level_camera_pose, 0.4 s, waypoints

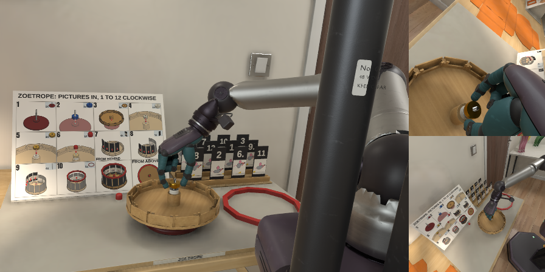R -46 343 824, 0 100 -1, -95 0 -30, 17, tips 13 24 124, 19 68 125, 7 45 69, -10 42 62, -21 41 55. Base. Camera 460, 2 26 97, 100 -8 0
R489586456500600499405500470017t500500500i500500500m500500500r500500500l500500500 B500500500

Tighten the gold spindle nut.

R488586456500600500405500470000t491514500i509486498m500500499 B501501500
